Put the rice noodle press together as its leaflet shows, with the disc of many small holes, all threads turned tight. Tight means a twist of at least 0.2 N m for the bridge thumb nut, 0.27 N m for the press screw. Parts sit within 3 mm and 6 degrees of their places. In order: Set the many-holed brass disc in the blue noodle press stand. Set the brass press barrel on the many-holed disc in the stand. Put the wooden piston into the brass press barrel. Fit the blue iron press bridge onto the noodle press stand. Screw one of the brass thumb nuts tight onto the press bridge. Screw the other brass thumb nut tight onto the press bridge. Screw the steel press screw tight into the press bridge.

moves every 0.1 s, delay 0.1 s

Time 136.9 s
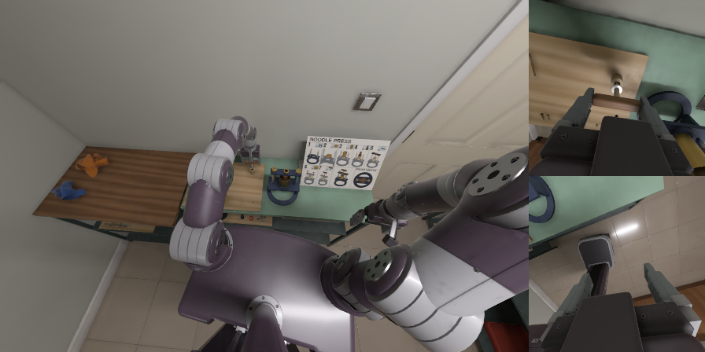C559 R591659293500600500597500478094e567542265 L483706397500600500600500492079e475601346

L515448489499501500500
L521452485499502500500
L526455482
L531460478499501500500
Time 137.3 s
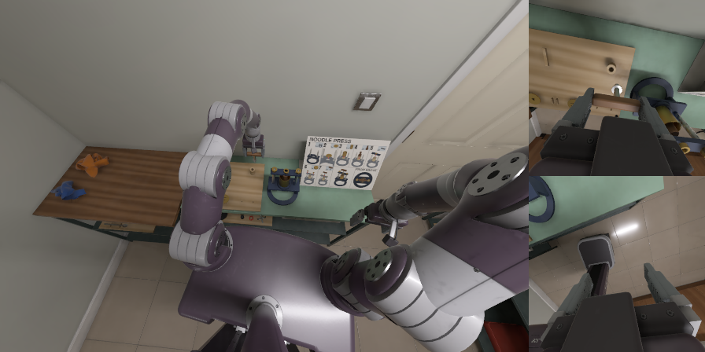C559 R591659293500600500597500478094e567542265 L489684393500600501600500490079e477583340

L534463476499501500500
L536467474
L539470473500501500500
L540474472500502500500
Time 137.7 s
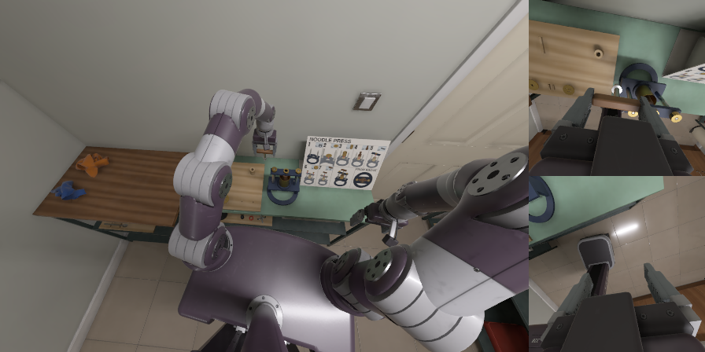C559 R590659293500600500597500478094e567542265 L503669384500600501599500489079e484571331

L540477472
L539484474499501499500
L535493476499501499500
L524504483
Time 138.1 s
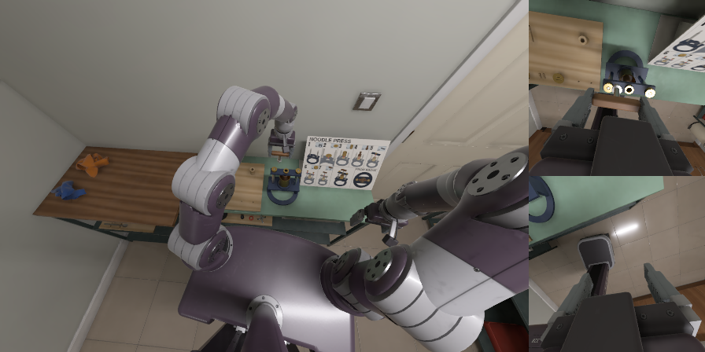C559 R590659293500600500597500478094e567542266 L520660372499600501599501487079e491564322

L512511490
L504509496
L500502498500501500500
hold
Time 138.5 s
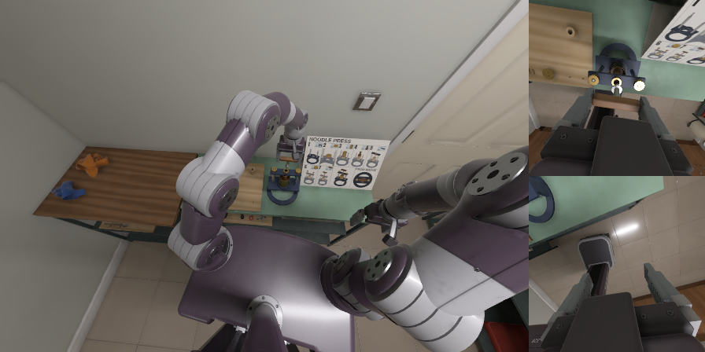C559 R590659293500600500597500478094e566542265 L527663368500600500599500486079e495566321

hold
L499499499
hold
hold
